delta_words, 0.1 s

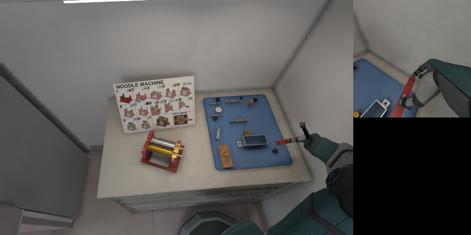R 566 819 393, -24 88 42, 96 15 23, 42, tips 14 8 124, 15 85 125, 6 45 63. Base. Camera 1012, 0 85 53, 100 0 0

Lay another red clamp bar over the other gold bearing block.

R left 40 up 2 away 6 ccw 4 close 15t501514499i501485499m500500500 B500500500
